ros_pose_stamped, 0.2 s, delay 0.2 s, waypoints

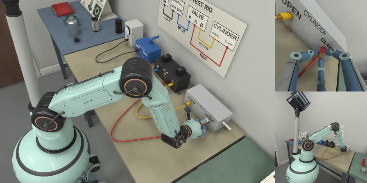R 619 -188 52, 90 20 -40, 29 -93 20, 24, tips 0 -20 146, 17 10 147, -18 10 146. Base. Camera 45 -589 924, 31 61 -73, 90 -43 2
pose: {position: {x: 0.6189, y: -0.1877, z: 0.0522}, orientation: {x: 0.816, y: 0.180, z: 0.549, w: 0.001}}
gripper: {position: 0.0240}
thumb: {thumb_x: 0.0000, thumb_y: -0.0201, thumb_z: 0.1464}
index: {index_x: 0.0170, index_y: 0.0098, index_z: 0.1466}
middle: {middle_x: -0.0176, middle_y: 0.0102, middle_z: 0.1464}
base: {forward: 0.0000, left: 0.0000, turn_left: 0.000}

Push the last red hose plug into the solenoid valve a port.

pose: {position: {x: 0.6016, y: -0.1895, z: 0.0762}, orientation: {x: 0.818, y: 0.182, z: 0.545, w: 0.002}}
gripper: {position: 0.0293}
thumb: {thumb_x: 0.0000, thumb_y: -0.0231, thumb_z: 0.1464}
index: {index_x: 0.0200, index_y: 0.0118, index_z: 0.1466}
middle: {middle_x: -0.0196, middle_y: 0.0112, middle_z: 0.1464}
base: {forward: -0.0005, left: -0.0002, turn_left: 0.000}
